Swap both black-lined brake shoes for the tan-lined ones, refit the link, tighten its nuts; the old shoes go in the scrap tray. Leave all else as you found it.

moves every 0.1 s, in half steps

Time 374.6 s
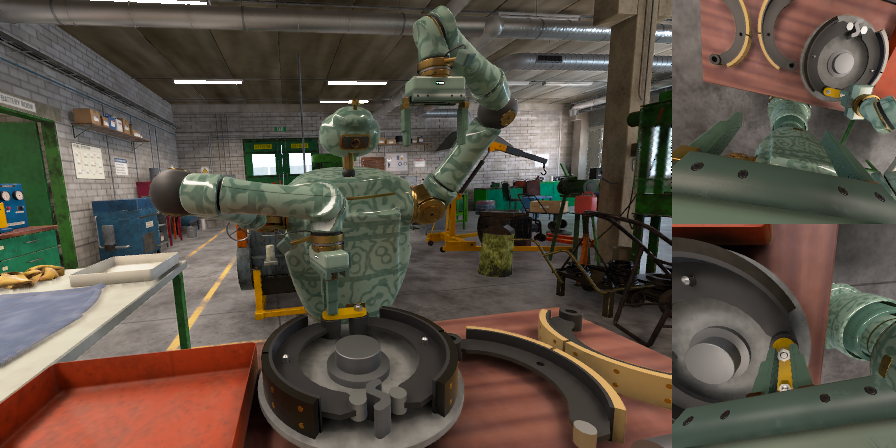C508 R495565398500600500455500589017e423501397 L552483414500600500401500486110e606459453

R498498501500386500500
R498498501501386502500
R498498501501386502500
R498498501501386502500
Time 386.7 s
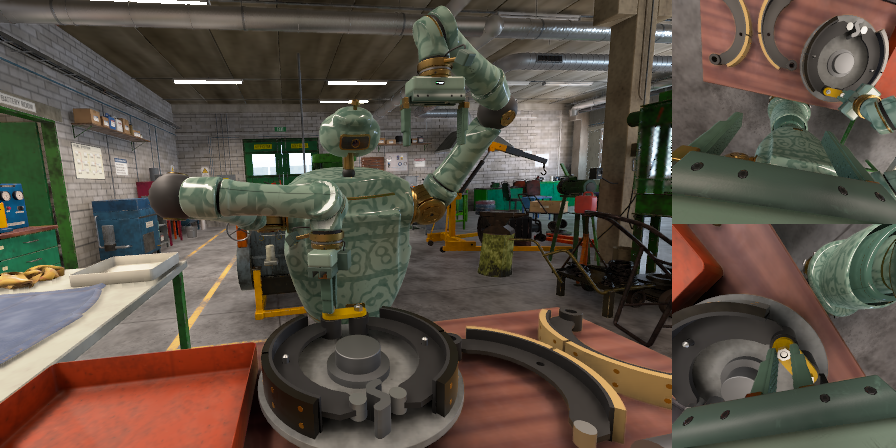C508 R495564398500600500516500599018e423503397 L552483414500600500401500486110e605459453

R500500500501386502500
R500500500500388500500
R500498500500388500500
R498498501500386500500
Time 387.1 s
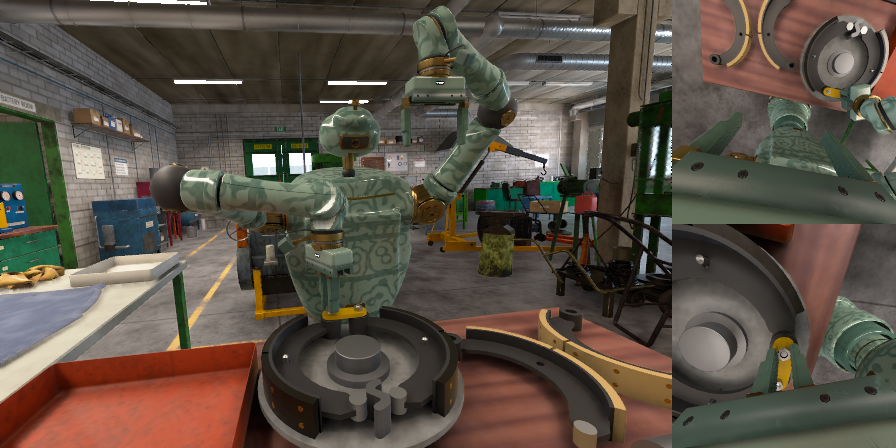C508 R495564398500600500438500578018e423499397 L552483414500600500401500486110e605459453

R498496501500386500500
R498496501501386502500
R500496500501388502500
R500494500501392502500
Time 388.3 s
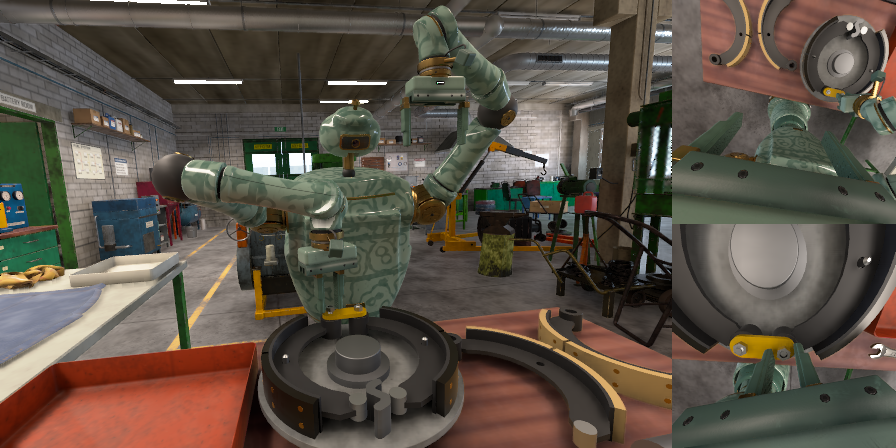C508 R495564398500600499409500458026e424494399 L552483414500600500401500486110e605459453

R500502500500588500500
R500500500499606498500
R501500502499610498500
R501500502500610500500
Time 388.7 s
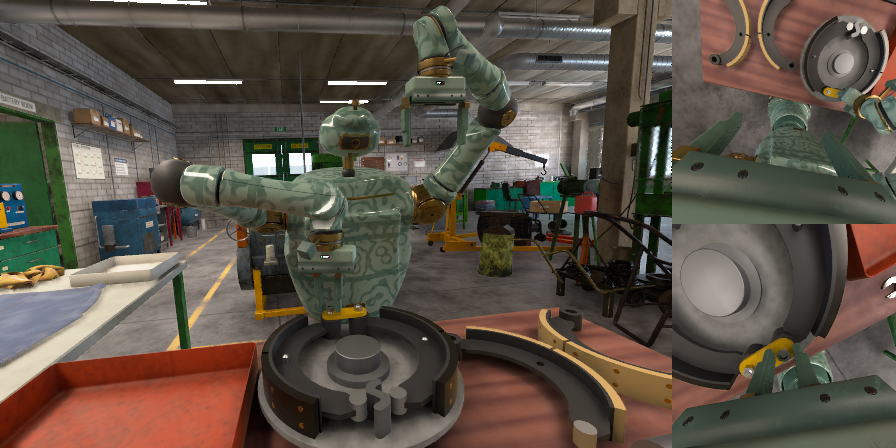C508 R495564398500600500404500527026e423497398 L552483414500600500401500486110e605459453

R501498502498610501500
R501498502498610501500
R501500502499610498500
R500500500499610498500
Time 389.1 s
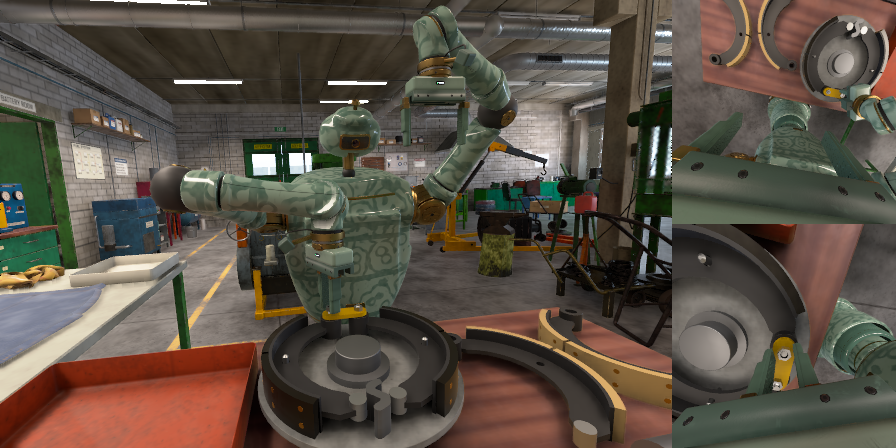C508 R495564398500600500454500589026e423500397 L552483414500600500401500486110e605459453

R498500501500610500500
R500498500500610500500e499510498
R501498502500610500500
R501498502498610501500
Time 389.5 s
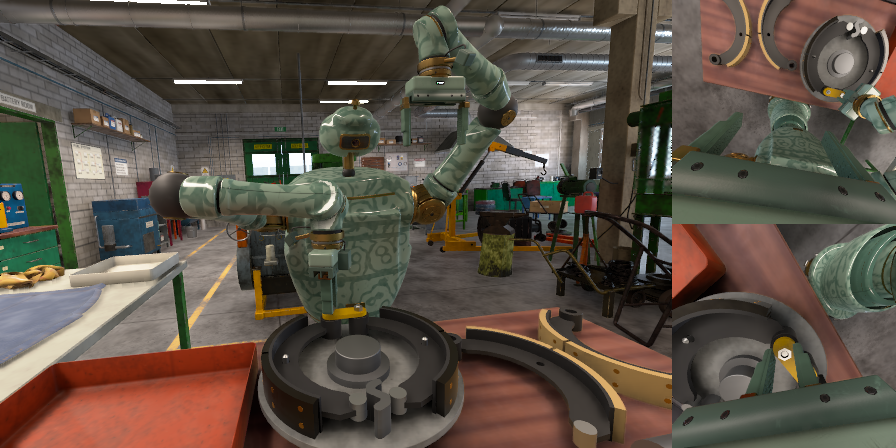C508 R495564398500600500533500595026e423503397 L552483414500600500401500486110e606459453

R501500502498610501500
R500500500498610499500
R499500502499610498500
R498500501500610500500
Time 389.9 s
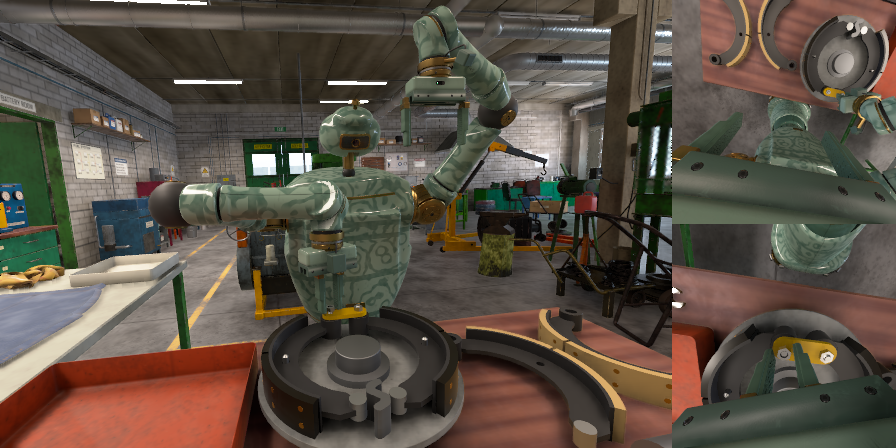C508 R495564398500600499591500541026e422508396 L552483414500600500401500486110e606459453

R500500500500610500500
R502498501500610500500
R501498502500604500500
R501500502500578500500
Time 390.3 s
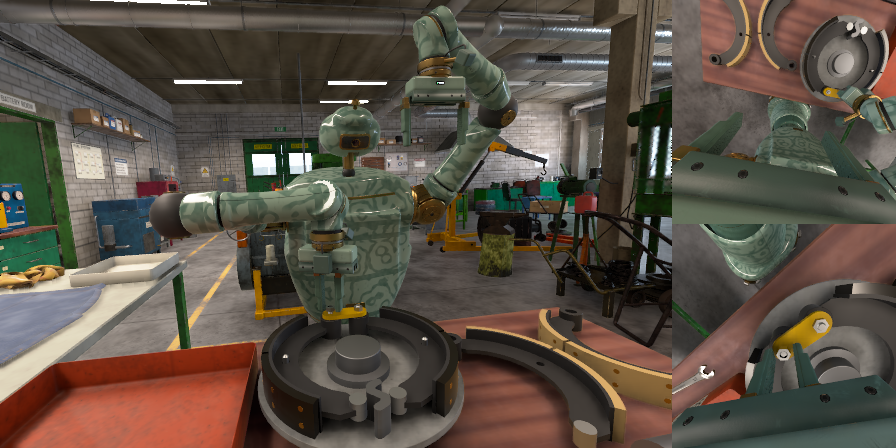C508 R495564398500600500593500463026e423513395 L552483414500600500401500486110e606459453

R500500500500546500474
R500498500500522500500
R501498502498500501500
R499500502500456500500
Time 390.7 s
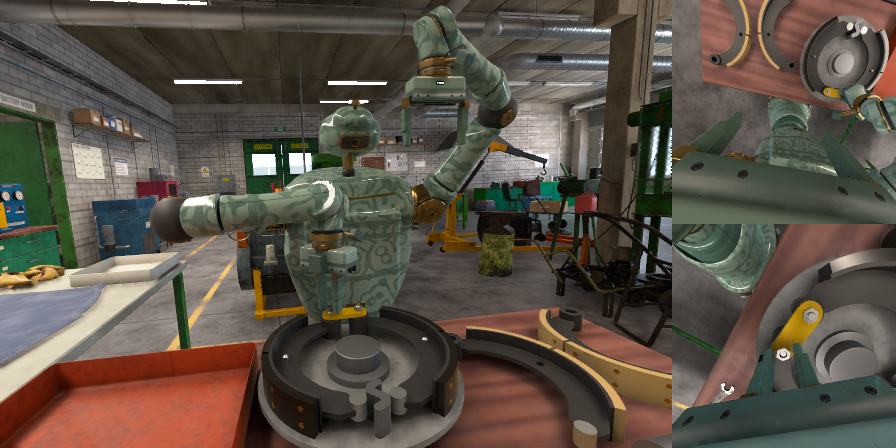C508 R495564398500600500584500445026e423514395 L552483414500600500401500486110e606459453

R498500501500414500500
R500498500500394500500
R501498502500390500500
R501498502500390500500
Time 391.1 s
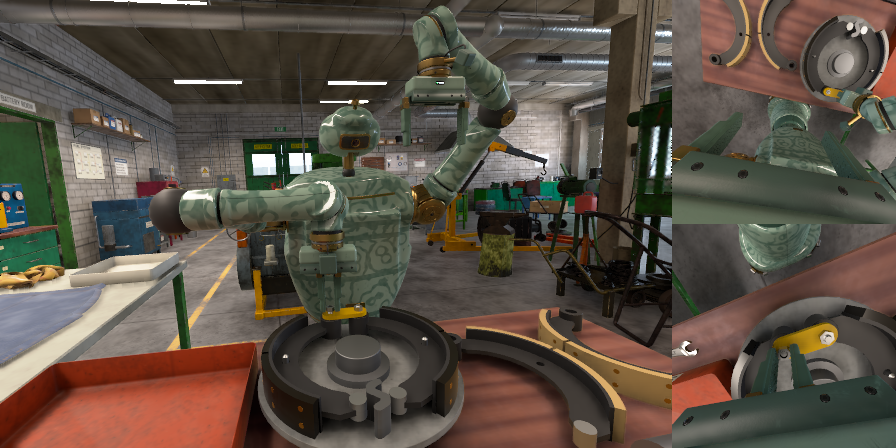C508 R495564398500600500599500513018e423510396 L552483414500600500401500486110e606459453

R498498501500390500500
R498498501500390500500
R498498501501390502500
R498498501501390502500
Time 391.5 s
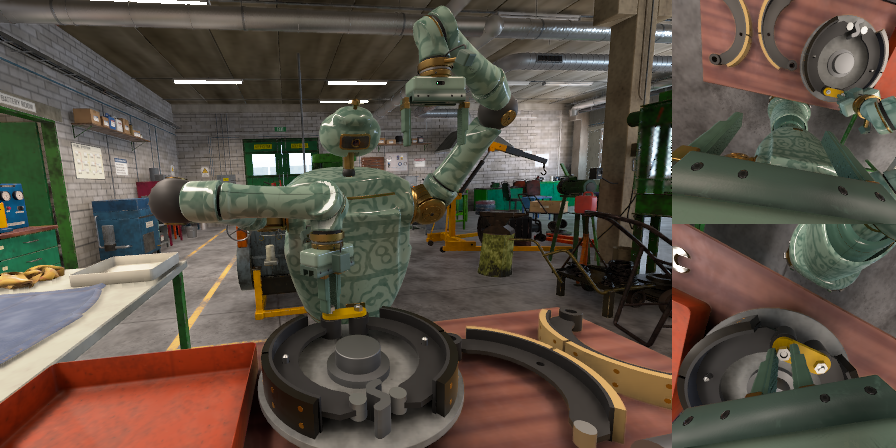C508 R495564398500600500559500581018e423505396 L552483414500600500401500486110e606459453

R498498501501390502500
R498498501500390500500
R498498501500390500500
R498498501501390502500
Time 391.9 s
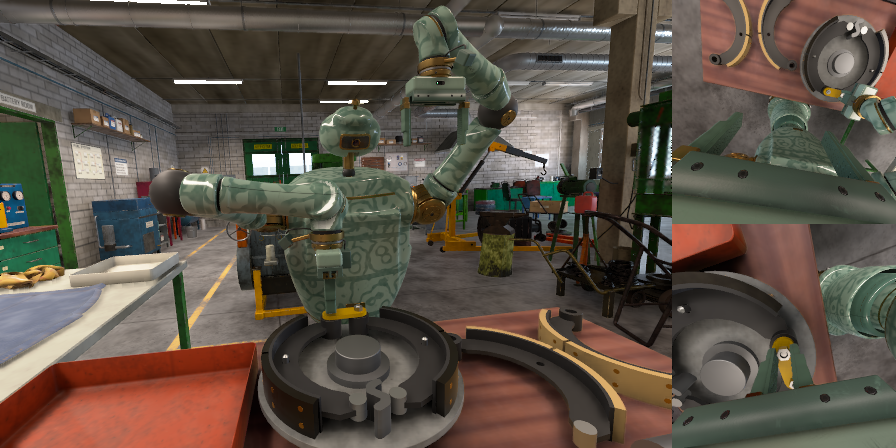C508 R495564398501600500481500598018e423501397 L552483414500600500401500486110e606459453

R498498501501390502500
R498496501501390502500
R498496501501390502500
R498494499501390502500
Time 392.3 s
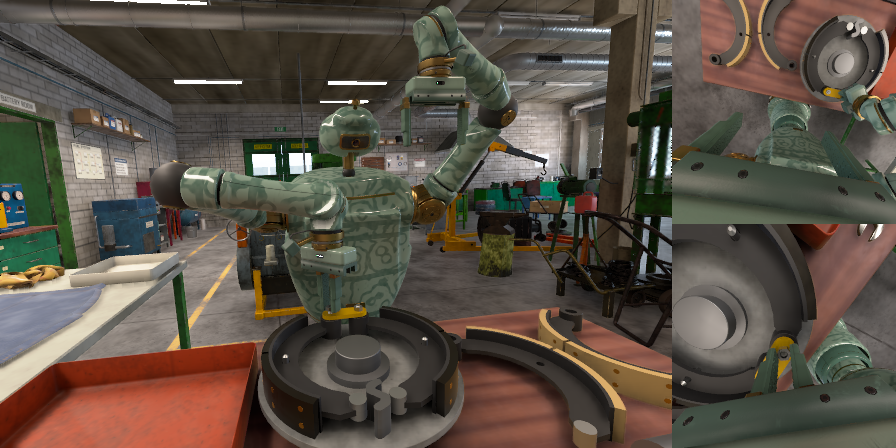C508 R495564398500600500416501554018e423498398 L552483414500600500401500486110e606459453

R498494499501390502500
R498492499501390502500
R498492499501396502500
R499492498499424502500
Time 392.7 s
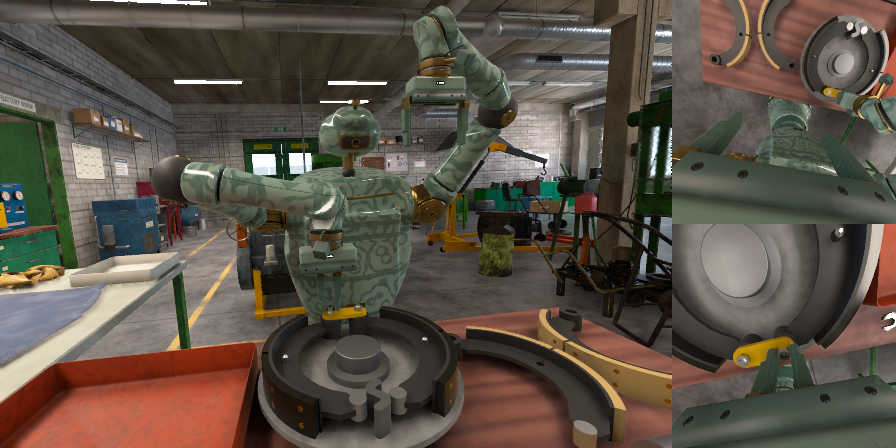C508 R495564398501600500403501477018e424495399 L552483414500600500401500486110e606459453

R499492498499454502500
R499492498498478501500
R499492498498492501500
hold
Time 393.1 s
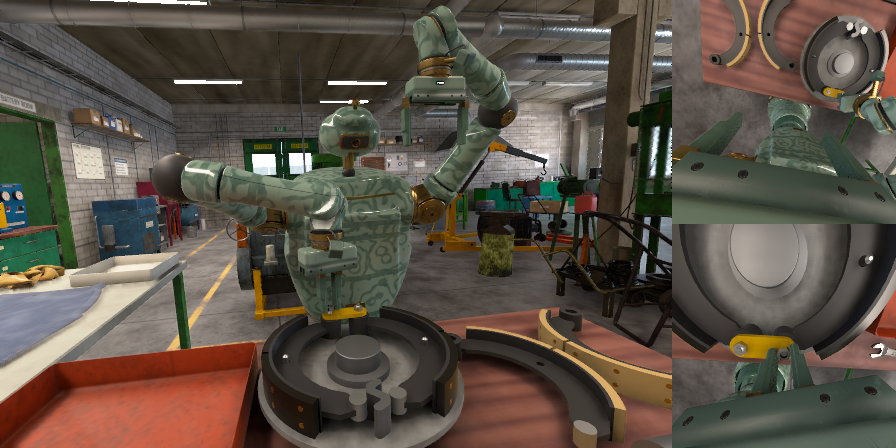C508 R495564398500600500410501456018e424494399 L552483414500600500401500486110e606459453

hold
R499494498498502501510
R499498498498510501508
R499502502501548502500
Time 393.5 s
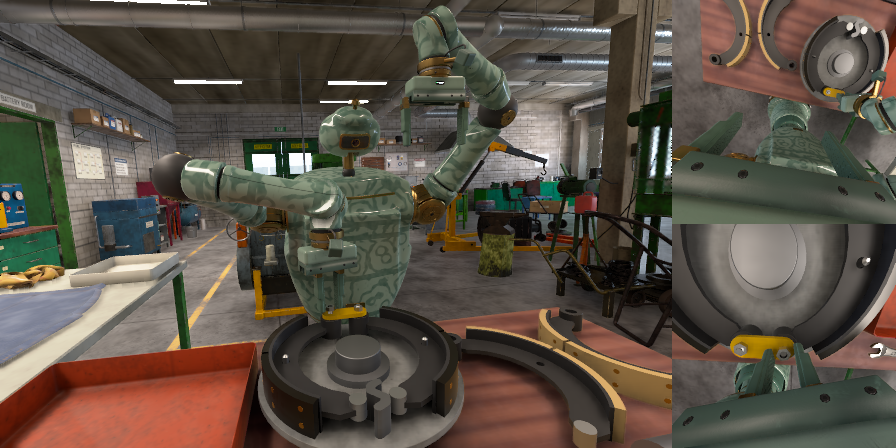C508 R495563397501600500409500458026e424494399 L552483414500600500401500486110e606459453

R499502502500588500500
R500498500498608501500
R501498502498614501500
R501500502500614500500
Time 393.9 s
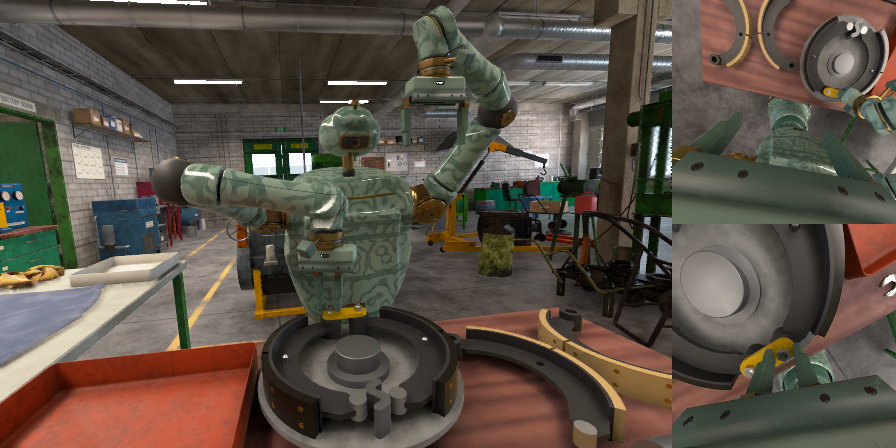C508 R495564398500600500404500529026e424497398 L552483414500600500401500486110e606459453

R500500500499614498500
R500500500499614498500
R501498502498612501500
R501498502500612500500
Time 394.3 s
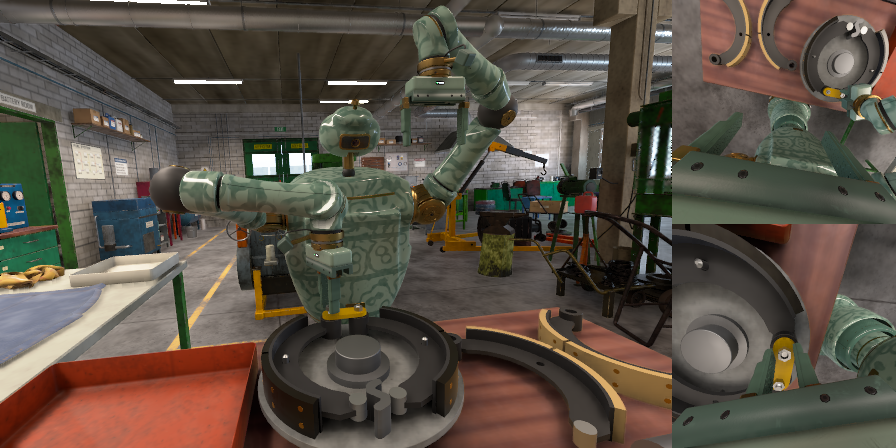C508 R495564398500600500458500591026e423500397 L552483414500600500401500486110e606459453

R501498502499614498500e498510499
R498500501498614501500
R498500501498612501500
R501500502500612500500
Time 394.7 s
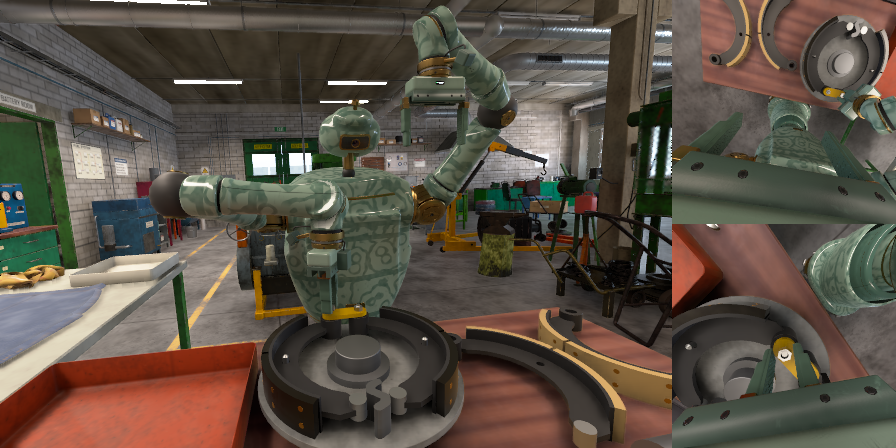C508 R495564398500600500539501592026e423503397 L552483414500600500401500486110e605459453

R501500502499610498500
R500498500499590498500
R500498500500564500474
R501498502500536500500
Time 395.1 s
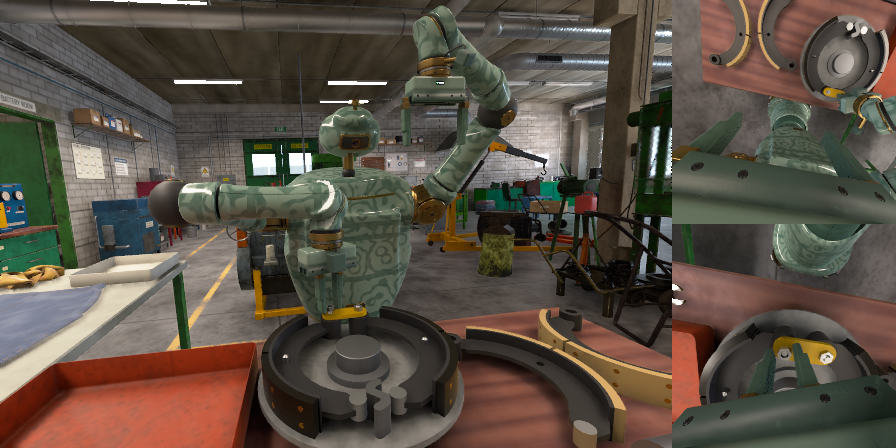C508 R495564398500600500587500549018e423507396 L552483414500600500401500486110e605459453

R498500501498506501500
R498500501501456502500
R498500501501410502500
R498500501500390500500
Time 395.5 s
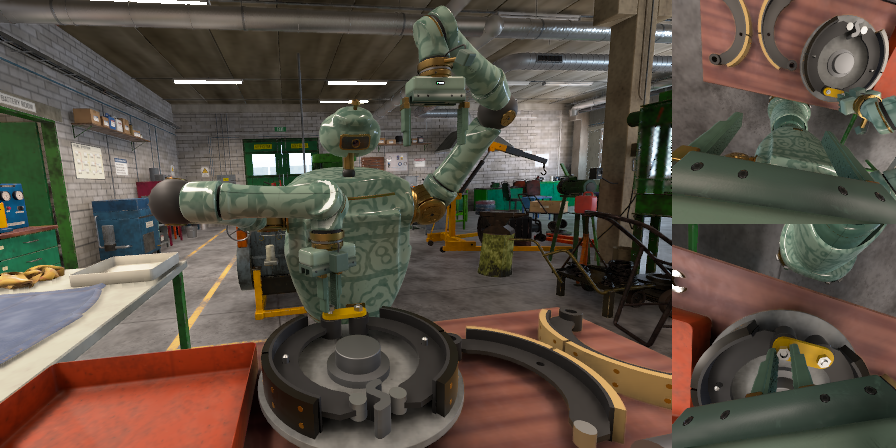C508 R495564398500600500571500570017e423505396 L552483414500600500401500486110e605459453

R498500501500386500500
R500500500500384500500
R498500501501386502500
R498500501501386502500
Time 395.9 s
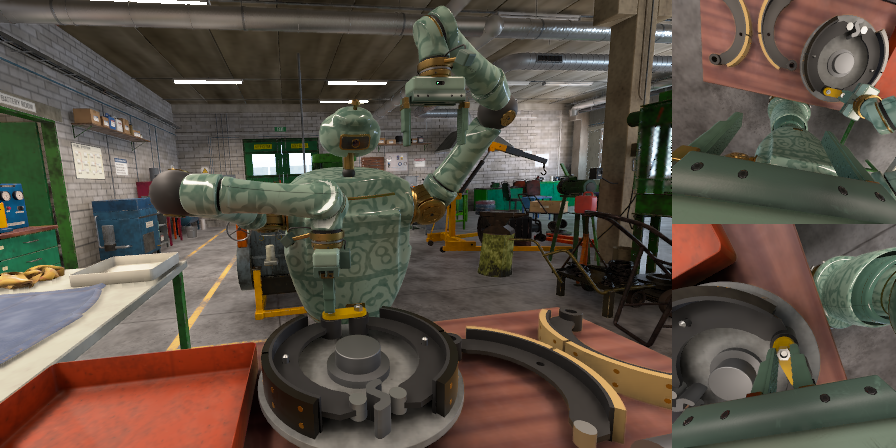C508 R495564398500600500495500600017e423501397 L552483414500600500401500486110e605459453

R498500501500386500500
R498500501500386500500
R498498501500388500500
R498498501501388502500
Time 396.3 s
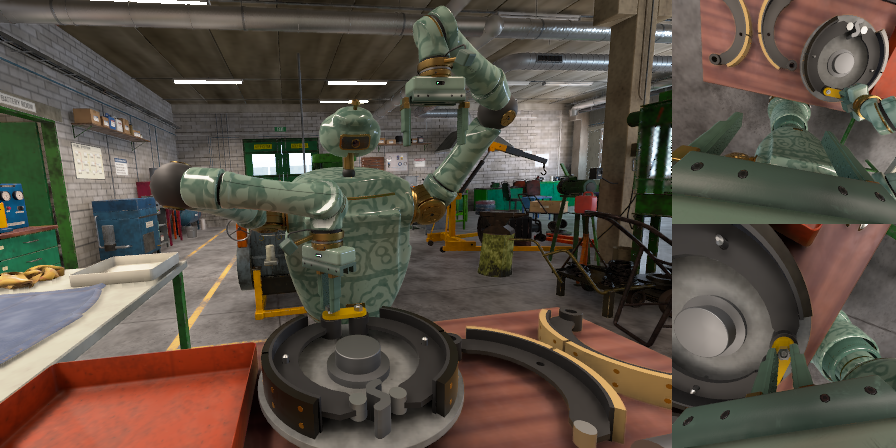C508 R495564398500600500423500563017e423498398 L552483414500600500401500486110e605459453

R500496500501386502500
R500496500500386500500
R498494501500390500500
R498496501500410500500
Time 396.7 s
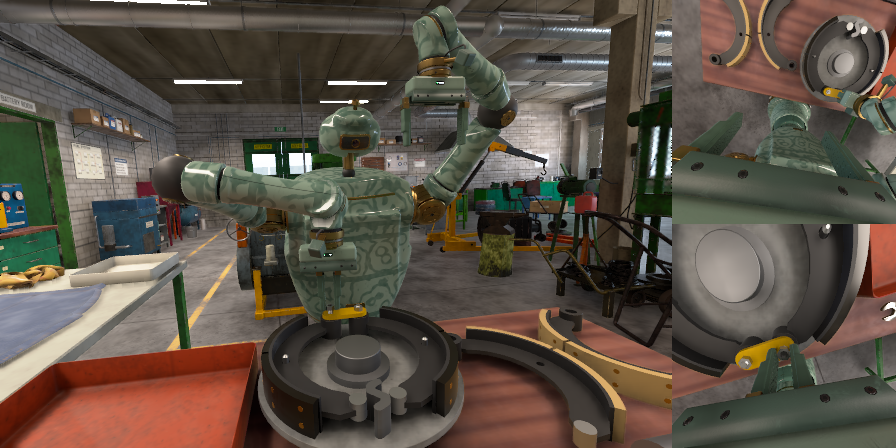C508 R495563398500600500401500486017e424495399 L552483414500600500401500486110e605459453

R500496500500436500500
R500498500500466500500
R500498500500488500500
hold
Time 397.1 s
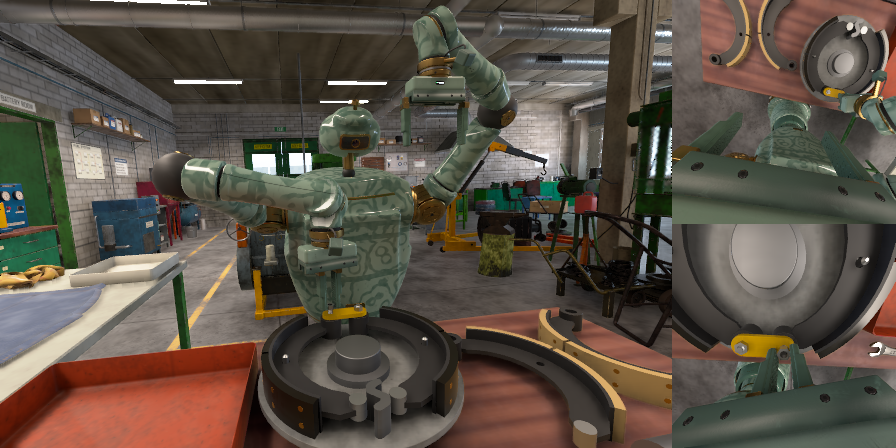C508 R495563398500600500410500457017e424494399 L552483414500600500401500486110e605459453

hold
R500488500
R499476498498504501500
R502470493498522501500
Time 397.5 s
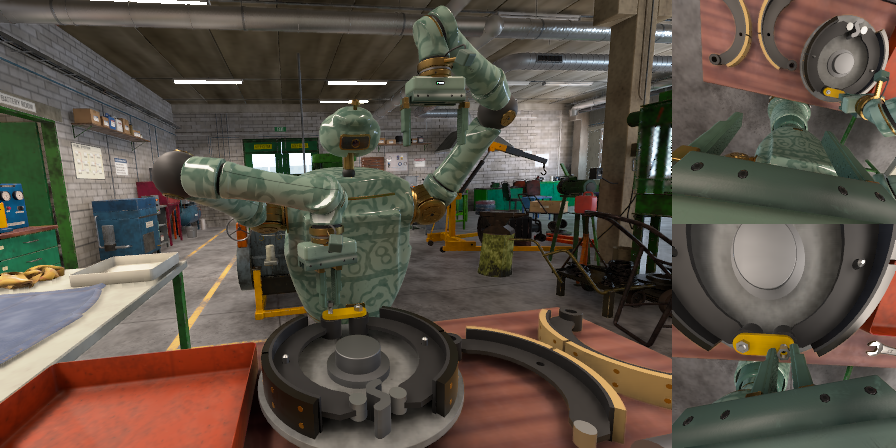C508 R495560397500600500410500457017e424492400 L552483414500600500401500486110e605459453

R506472484500542500500
R512484474500560500500
R514494467500574500500
R514498465500584500500
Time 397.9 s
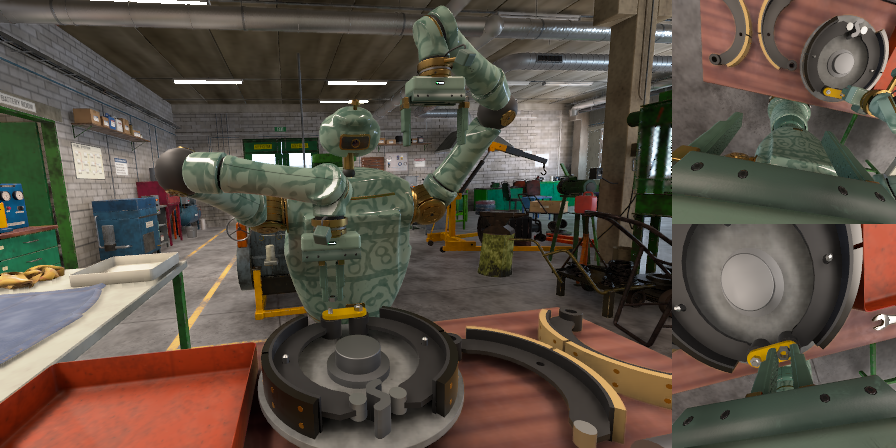C508 R497557392500600500400500498017e426492399 L552483414500600500401500486110e605459453

R514500465500586500500
R515500465498586501500
R515500465498586501500
R515498465498586499500
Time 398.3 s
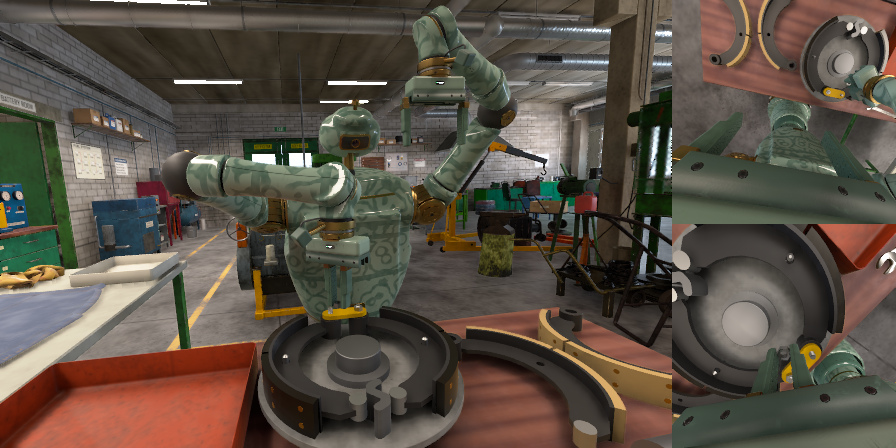C508 R500557384499600500419499558017e430494397 L552483414500600500401500486110e605459453

R515498463498586499500
R515500465500586500500
R514500465500586500500
R514500465498586501500
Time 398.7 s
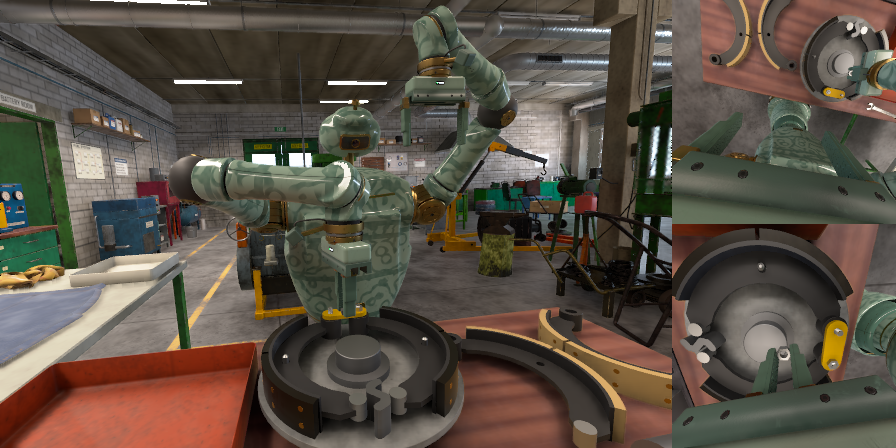C508 R503557376500600501470499595017e434496395 L552483414500600500401500486110e605459453

R515498465498586501500
R515498465498586499500
R515502465498586499500
R512516468498576501500
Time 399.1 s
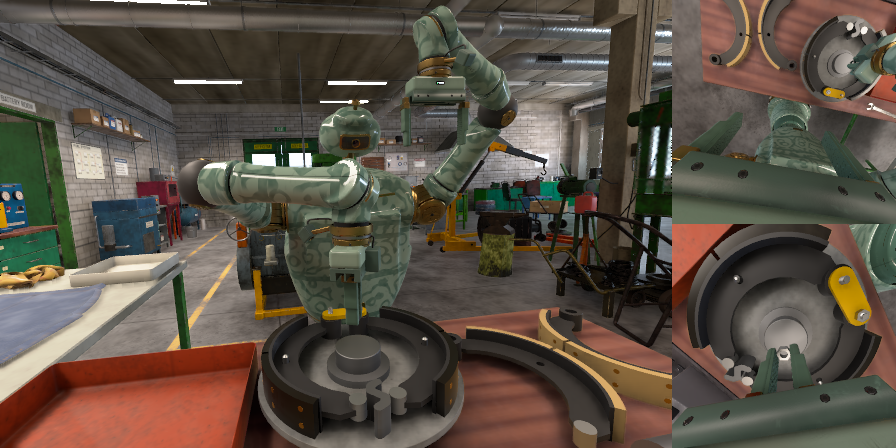C508 R506557369500600500533499594017e439498394 L552483414500600500401500486110e605459453

R510530475498562501500
R505542486498536501500
R501546498
R501536502
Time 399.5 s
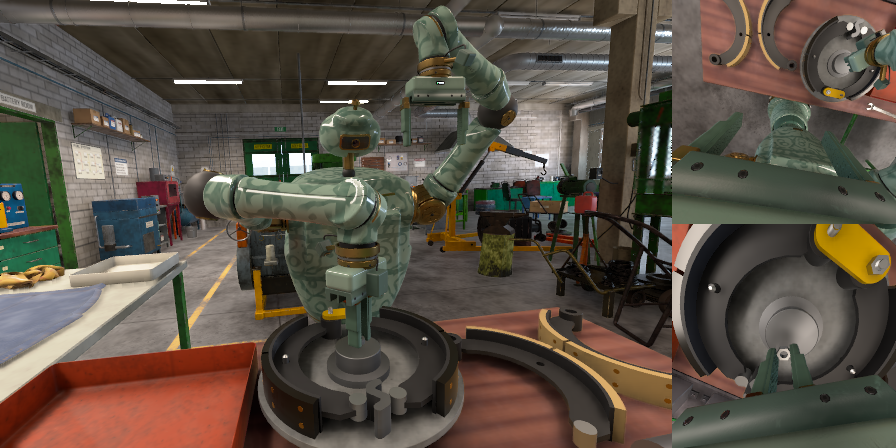C508 R507565365500600500559500581017e441504392 L552483414500600500401500486110e605459453

R501522502
R501510502
hold
hold
hold
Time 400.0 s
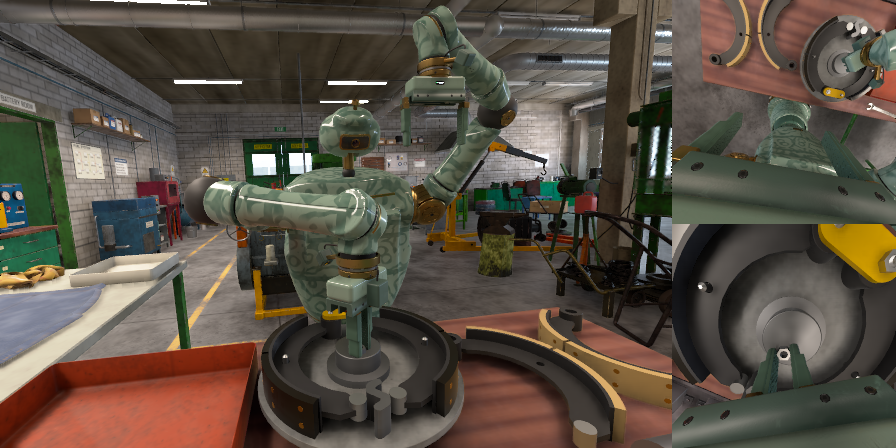C508 R507568365500600500559500581017e441506392 L552483414500600500401500486110e605459453

R498502501500500500510 L512500499500496500500
R498500501500500500508 L530500496500490500500
R500486500 L550498493500484500500
R501470502500502500500 L561498490500478500500e523500531
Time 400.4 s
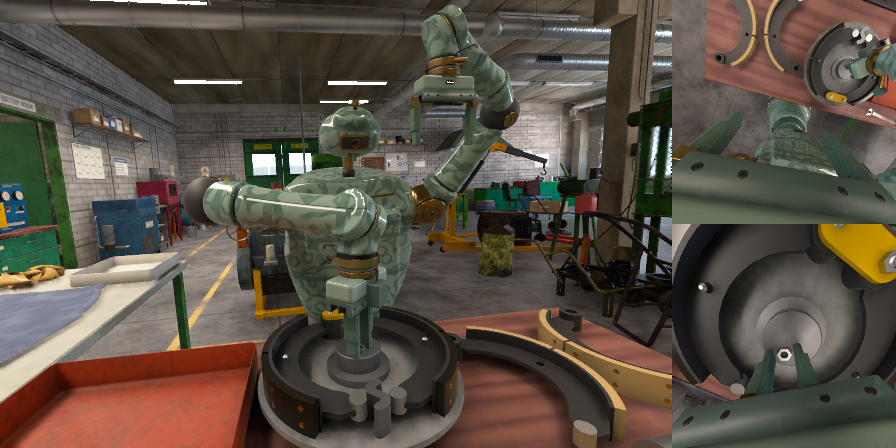C508 R507567365500600500559500581025e441505392 L558483413500600500402500479110e608460455

R502446508500510500500 L556498491500480500500e514492538
R500432516500522500500 L538500496500486500500e509492527
R501448535500550500500 L518500499e506498513
R501478551500576500503
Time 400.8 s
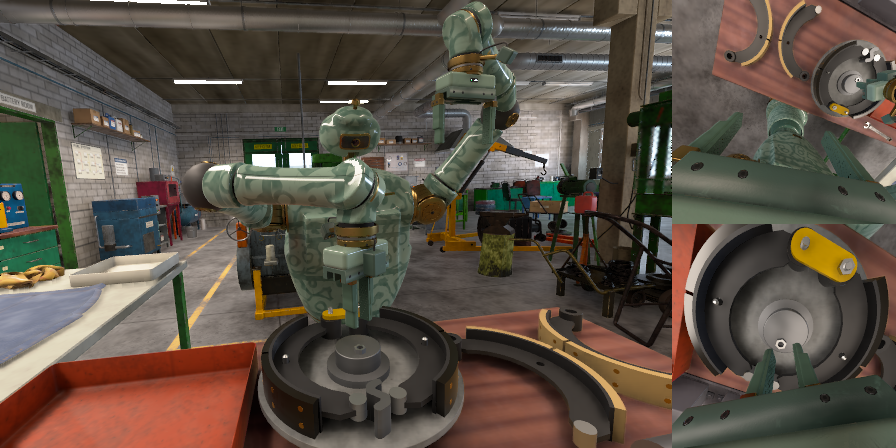C508 R508556369500600500573500568025e440499393 L567483411500600500405500469110e611459461

R502496562500590500500
R502498564500594500500
R503500565500594500500
R502500564500594500500
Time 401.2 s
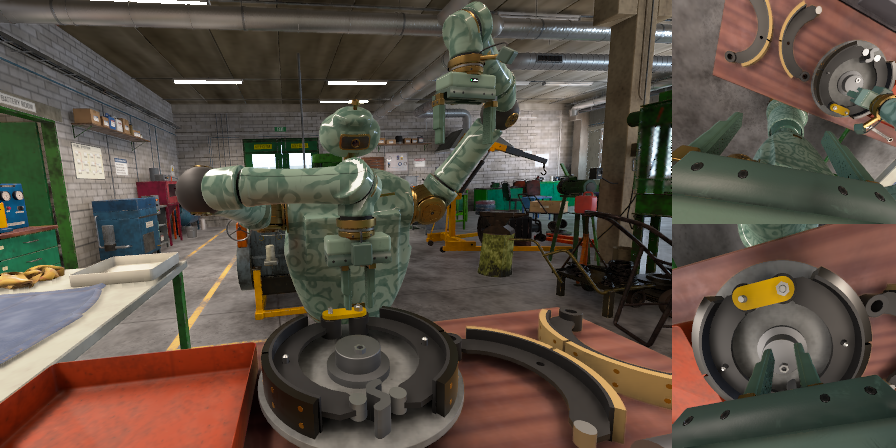C508 R508556382500600500600500507028e437501393 L567483411500600500405500469110e611459461

R502500562500596500500
R502500562500594500500e501510498
R502502562502590499500
R502508555502582499500
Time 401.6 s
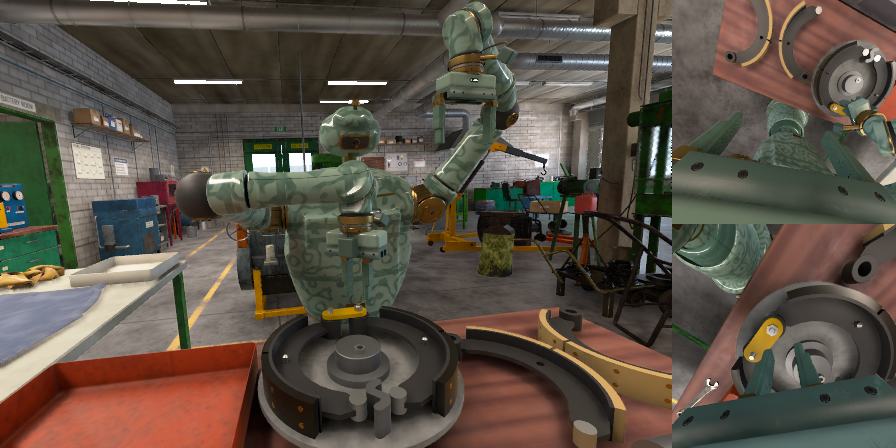C508 R509556395500600500582500443028e437504393 L567483411500600500405500469110e611459461

R502528537500556500500
R501544520500528500500
R500540508502510499500
R499526502
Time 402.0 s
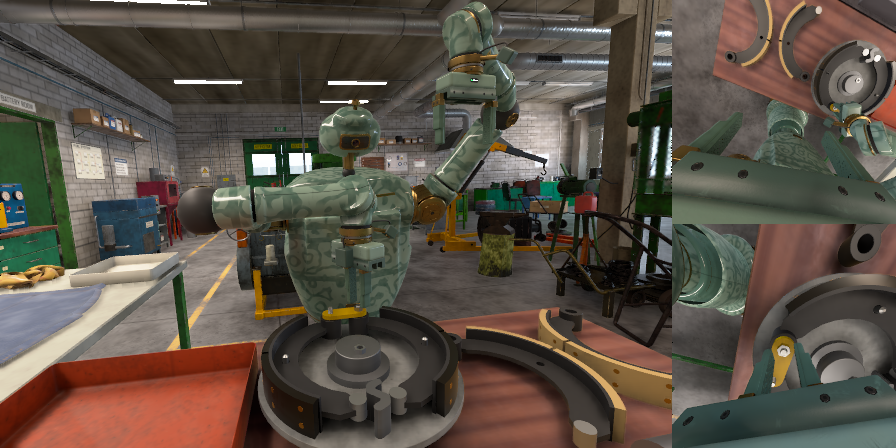C508 R509563400500600500563500423028e438511392 L567483411500600500405500469110e611459461

R498514501
R500504500
hold
hold
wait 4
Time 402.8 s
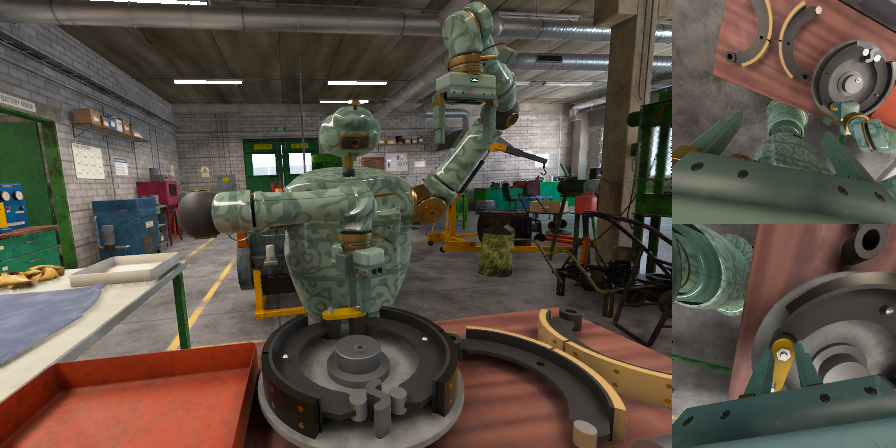C508 R509565400500600500563500423028e438512391 L567483411500600500405500469110e611459461

L499498502
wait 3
R499500502498500501495
R499502502498500501471
hold
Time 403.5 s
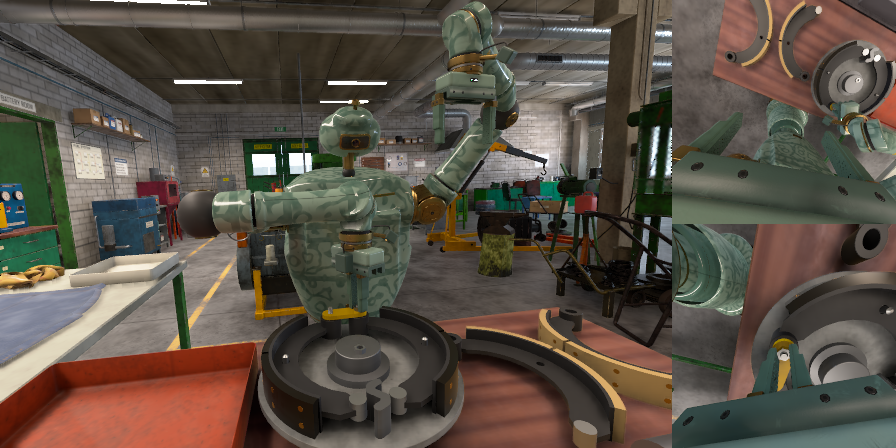C508 R509565400500600500563500423016e438512391 L567483411500600500405500469110e611458461

hold
hold
R498500501501492502500
R498500501501454502500
R498500501501412502500
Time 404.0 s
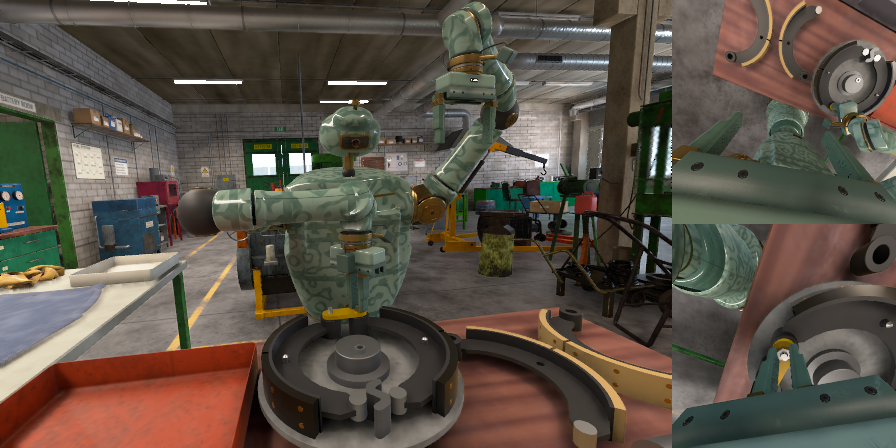C508 R509565400500600500579500439016e438511392 L567483411500600500405500469110e611459461

R498500501501390502500
R498500501501386502500
R498500501501386502500
R498500501501386502500
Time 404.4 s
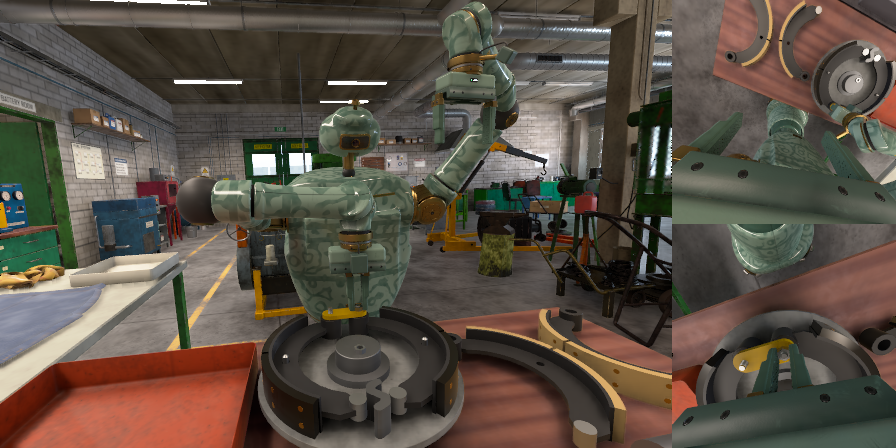C508 R509565400500600500598500518016e437506392 L567483411500600500405500469110e611459461

R498500501501386502500
R500500500501388502500
R500500500501388502500
R500500500501392502500
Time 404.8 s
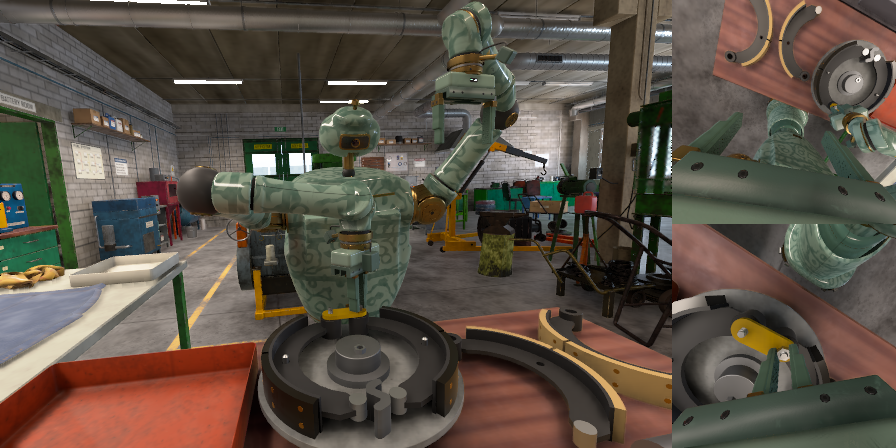C508 R509565400500600500553500585016e438501393 L567483411500600500405500469110e611459461

R500500500501418502500
R500500500501446502500
R500500500501458502500
R500500500501462502500
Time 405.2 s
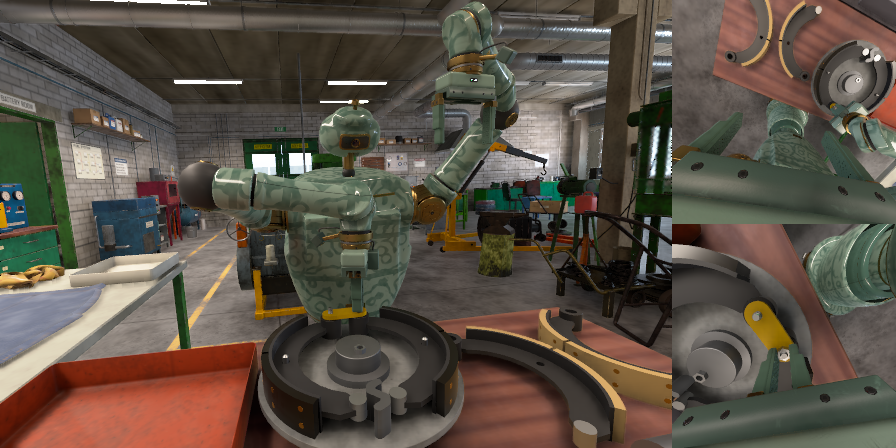C508 R509565400500600500514500599016e438499394 L567483411500600500405500469110e611459461

R500500500500464500500
R500500500500458500500
R500500500501432502500
R500500500501404502500
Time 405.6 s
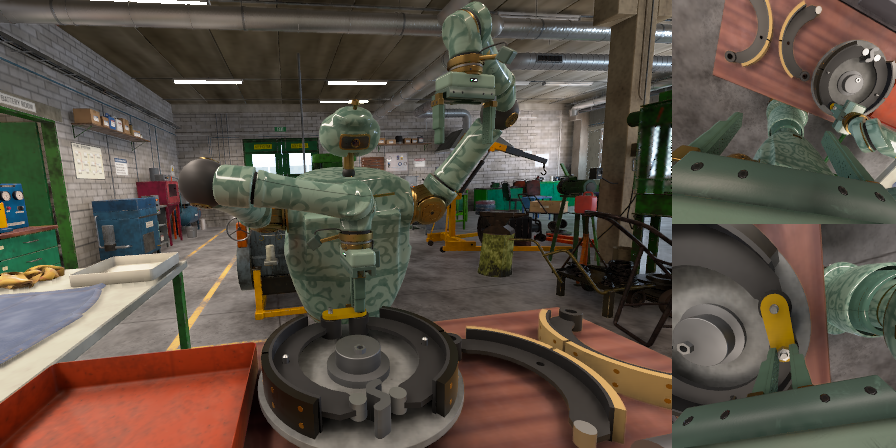C508 R509565400500600500472500596016e439497394 L567483411500600500405500469110e611459461

R500500500500390500500
R498500501500386500500
R498500501501386502500
R499500502501388502500
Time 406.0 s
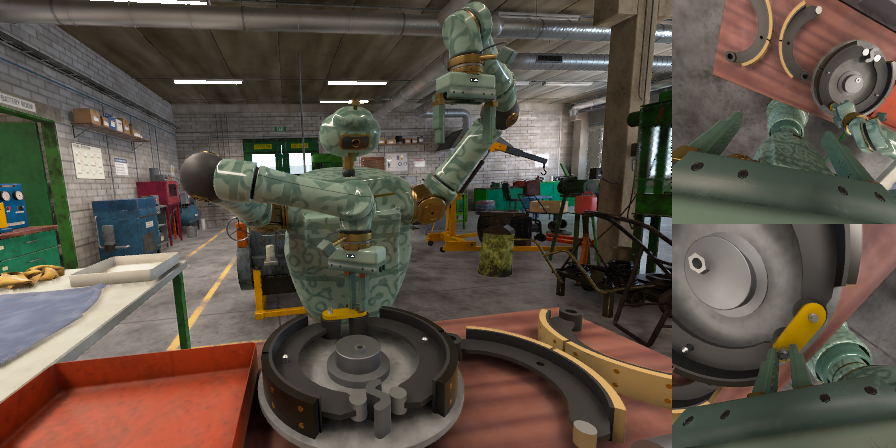C508 R509565400500600500410500544016e439494395 L567483411500600500405500469110e611458461

R499500502501388502500
R499500502501386502500
R498500501501386502500 L501498502
R498500501501394502500
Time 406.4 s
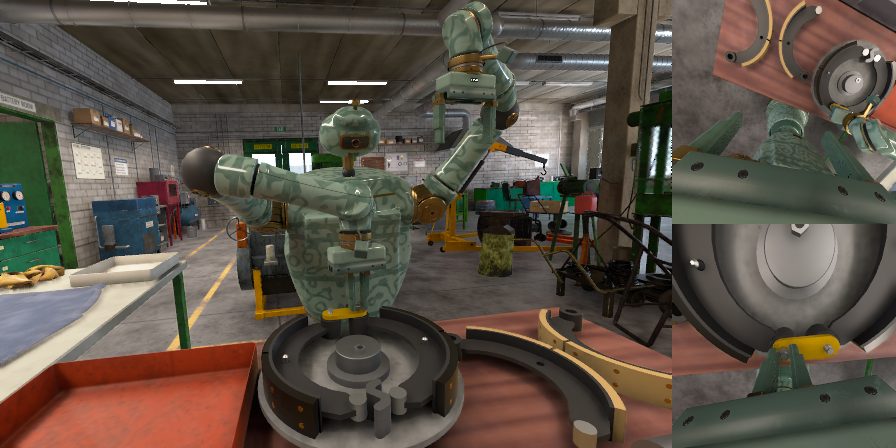C508 R509565400501600500407501463016e439492396 L567483411500600500405500469110e611458461

R498500501501428502500
R498500501501464502500
R498500501501484502500
R498502501501488502500
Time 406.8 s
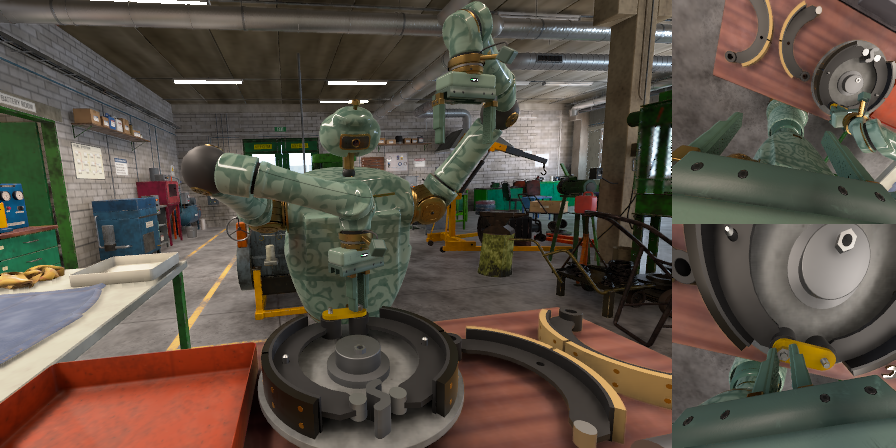C508 R509565400501600500421500439016e439491396 L567483411500600500405500469110e611458461

R498502501501488502500
R498502501501490502510
R498502501501494502500
hold
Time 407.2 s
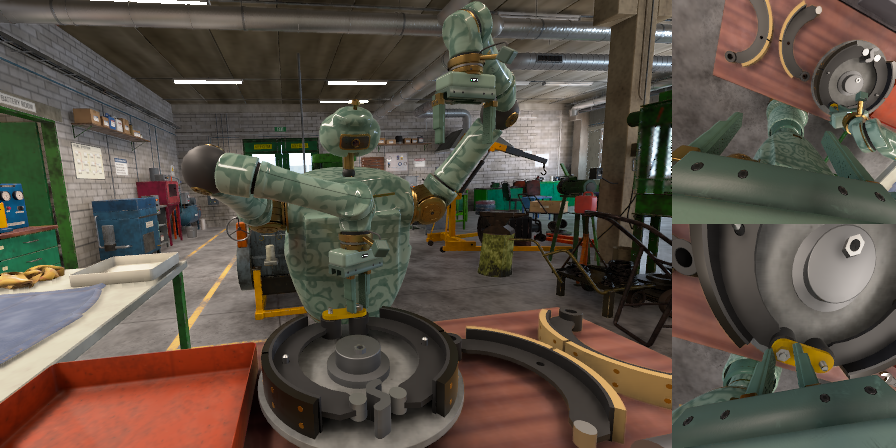C508 R509565400500600500425500434026e440491396 L567483411500600500405500469110e611458461

R501498502
R501498502500500500500
hold
hold
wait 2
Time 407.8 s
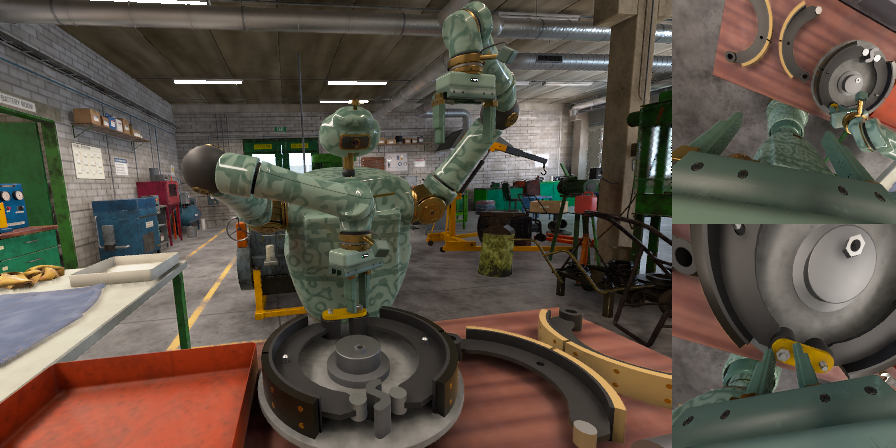C508 R509565400500600500425500434026e440491396 L567483411500600500405500469110e611458461

R501498502500546500500
R501498502500592500500
R500498500500612500500
R498500501498614501500
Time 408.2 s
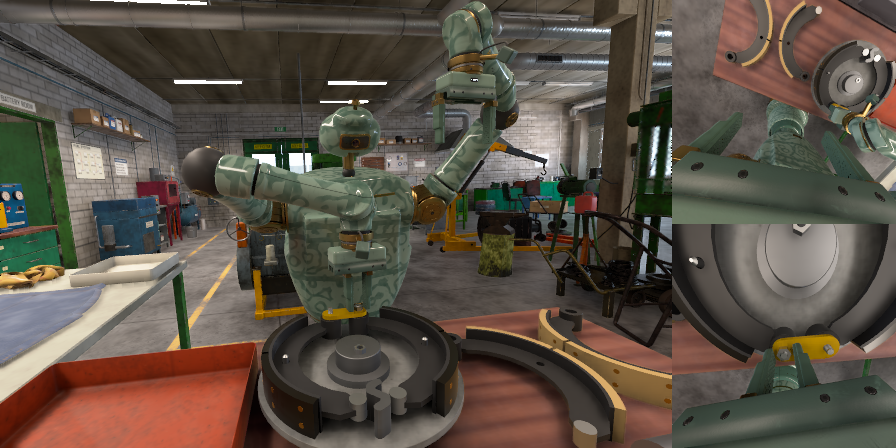C508 R509565400500600500402500481026e440492396 L567483411500600500405500469110e611458461

R498500501498614501500
R501500502499612498500
R501498502499612498500
R500498500498614501500
